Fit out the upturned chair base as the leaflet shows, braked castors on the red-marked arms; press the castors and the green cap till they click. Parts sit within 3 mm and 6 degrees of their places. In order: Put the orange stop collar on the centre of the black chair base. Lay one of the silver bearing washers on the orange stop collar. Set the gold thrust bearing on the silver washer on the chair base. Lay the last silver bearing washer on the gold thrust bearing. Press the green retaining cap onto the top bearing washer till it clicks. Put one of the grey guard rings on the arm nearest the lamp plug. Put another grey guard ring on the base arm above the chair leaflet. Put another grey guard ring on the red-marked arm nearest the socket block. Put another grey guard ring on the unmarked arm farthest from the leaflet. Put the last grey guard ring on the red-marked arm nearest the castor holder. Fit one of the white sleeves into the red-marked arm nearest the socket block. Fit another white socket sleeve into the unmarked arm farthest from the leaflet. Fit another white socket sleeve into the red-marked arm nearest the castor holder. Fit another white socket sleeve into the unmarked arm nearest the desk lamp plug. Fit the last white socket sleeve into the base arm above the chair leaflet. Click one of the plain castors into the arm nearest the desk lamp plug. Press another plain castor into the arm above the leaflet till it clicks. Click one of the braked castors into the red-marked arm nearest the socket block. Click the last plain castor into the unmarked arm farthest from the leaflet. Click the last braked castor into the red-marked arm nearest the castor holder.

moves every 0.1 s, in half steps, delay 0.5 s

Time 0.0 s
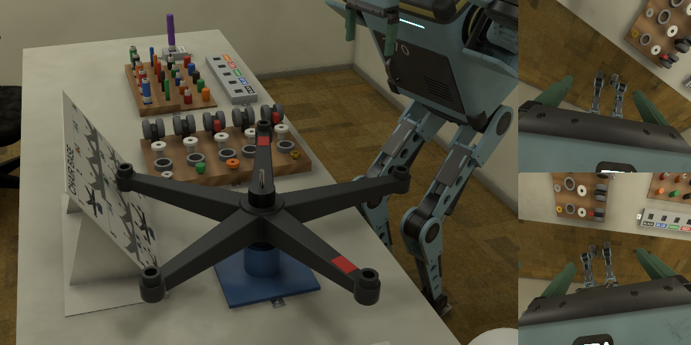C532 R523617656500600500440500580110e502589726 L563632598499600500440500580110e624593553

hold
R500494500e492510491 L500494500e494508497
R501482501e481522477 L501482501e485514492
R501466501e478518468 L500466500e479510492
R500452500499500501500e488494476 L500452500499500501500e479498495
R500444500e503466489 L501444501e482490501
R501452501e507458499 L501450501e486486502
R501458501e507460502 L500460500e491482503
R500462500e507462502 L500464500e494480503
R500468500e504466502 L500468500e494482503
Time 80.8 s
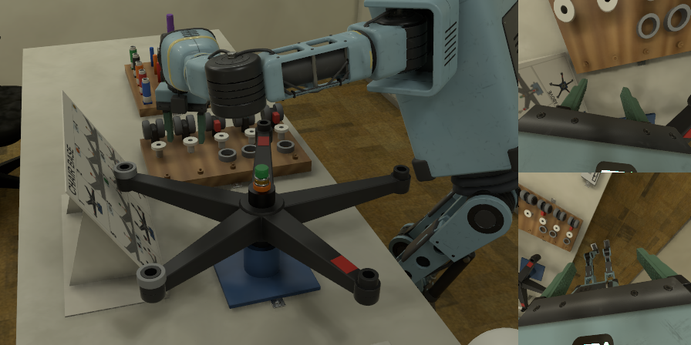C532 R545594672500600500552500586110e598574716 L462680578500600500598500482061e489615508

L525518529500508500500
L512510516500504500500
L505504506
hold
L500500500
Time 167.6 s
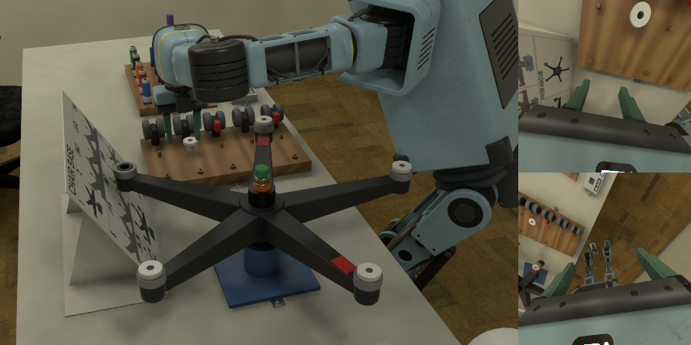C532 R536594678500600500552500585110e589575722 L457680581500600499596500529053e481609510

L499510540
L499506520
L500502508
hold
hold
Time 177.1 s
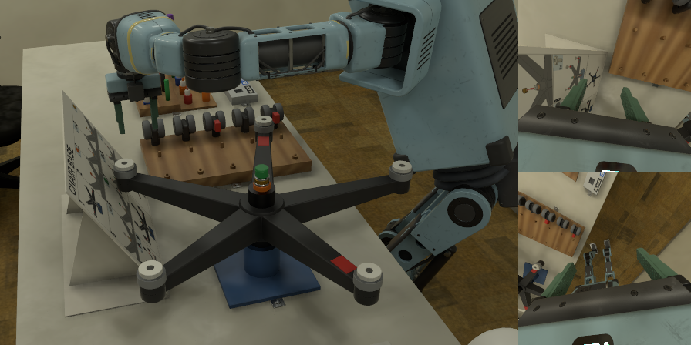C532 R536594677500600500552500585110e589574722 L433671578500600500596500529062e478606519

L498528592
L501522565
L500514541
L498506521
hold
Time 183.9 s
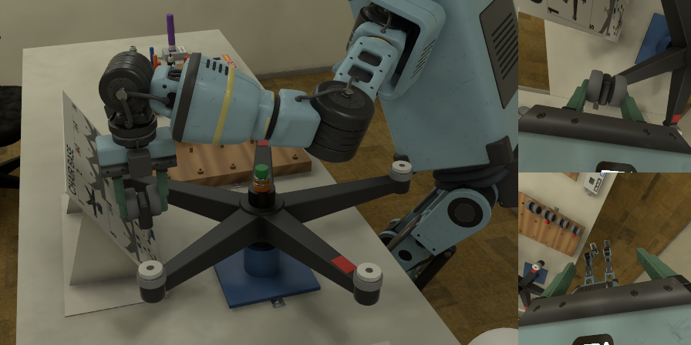C532 R536594677500600500552500585110e589575722 L455648455500600501596500528051e529613467

L500500500500498500500
hold
hold
hold
hold
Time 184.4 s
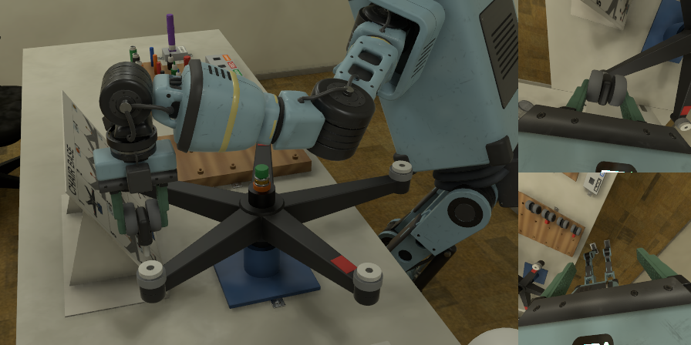C532 R536594678500600500552500585110e589575722 L456648449500600500596500528051e529612467

hold
L503506492503500500500
L508514485504500502500
L506514486
L502512493
L501514499
L500518500
L500512500
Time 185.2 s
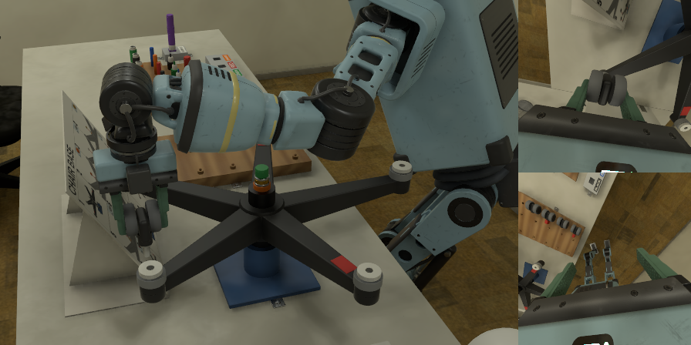C532 R536594678500600500552500585110e589575722 L456649448500600501596500529051e529612467

hold
hold
hold
L500518500
L500536500
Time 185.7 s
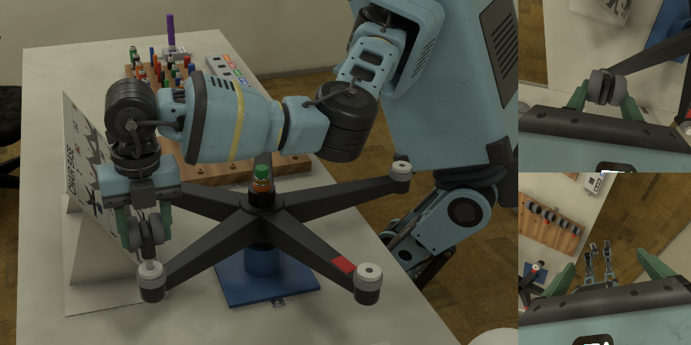C532 R536594678500600500552500585110e589575722 L457654447499600502596500529051e530613466

L500536500
L500526500
L500528500
hold
hold
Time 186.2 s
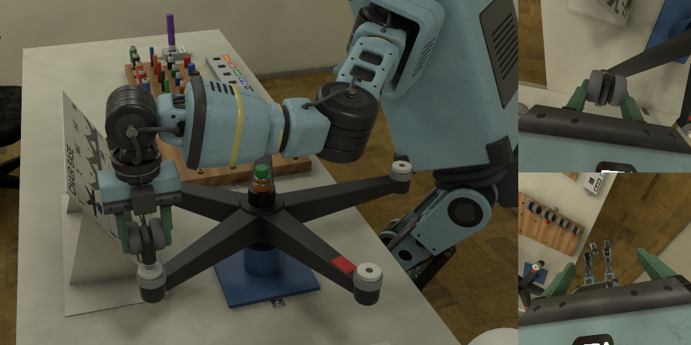C532 R536594678500600500552500585110e589575722 L457658447500600502596500529051e531613466

hold
L499512501
L499500501
L499498501
hold
hold
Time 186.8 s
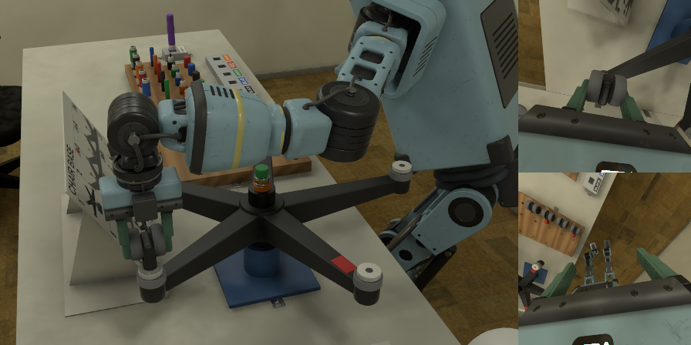C532 R537594678499600500552500585110e589575722 L457658447499600502596501529051e531613466

hold
L500498503499500499510
hold
hold
hold
hold
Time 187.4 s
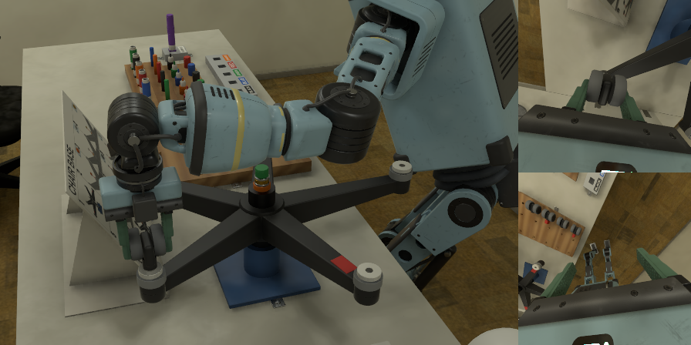C532 R536594677500600500552500585110e589575722 L457658447499600502596500529051e531613466

hold
L499486499
L500470500
L499454501
L498444507
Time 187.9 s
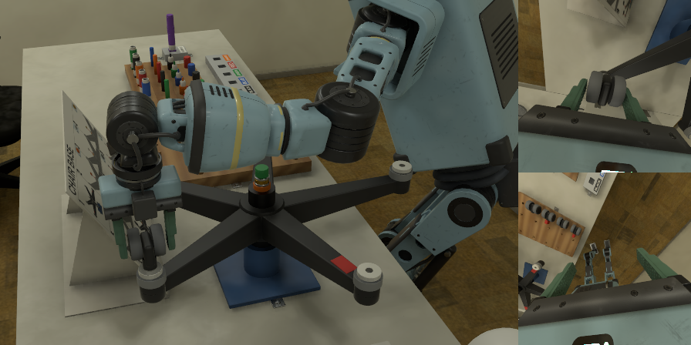C532 R536594678500600500552500585110e589575722 L457658447499600502596500529061e531613466

L497454538
L498472573e511490498
L500486596499500499500e510484496
L499494608
L498500612499500499500
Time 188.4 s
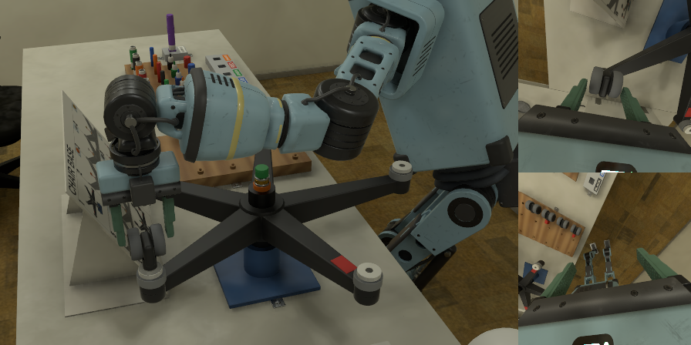C532 R536594678500600500552500585110e589575722 L457648447499600502596500529061e529611466

L496506613
L496514613
L498520612
L498524609
L498528609
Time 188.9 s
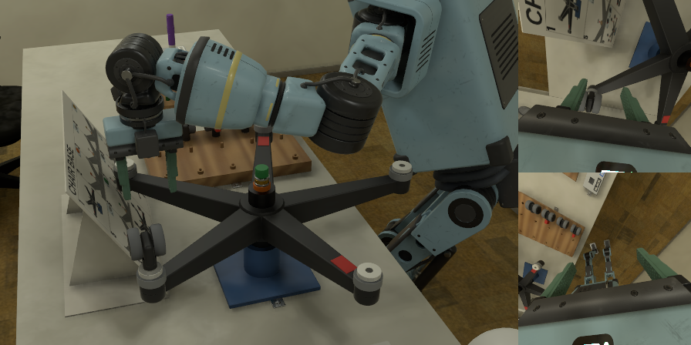C532 R536594678500600500552500585110e589575722 L456644473500600500596500529061e531609466

L496530607
L496532607500502500500
L498532609
L498532609
L496530607
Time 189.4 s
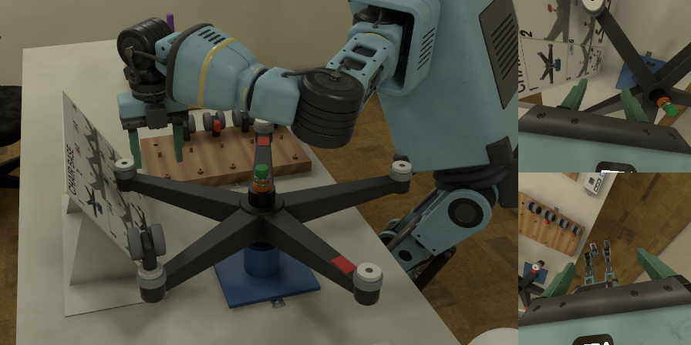C532 R536594678500600500552500585110e589575722 L456649503500600500596500529061e523608469

L498530606
L498530606e436500549
L496532607
L496530607501500501500
L498532606
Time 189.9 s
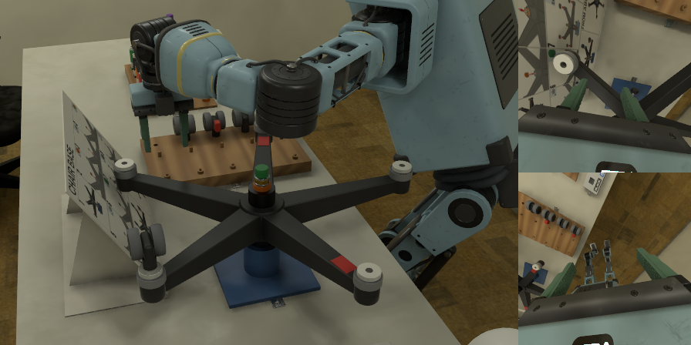C532 R536594678500600500552500585110e589575722 L455658533500600499596500528061e508608478

L496530607
L496530607e446508583
L498530606e452506586
L498530606e457510589
L498532606e463514595
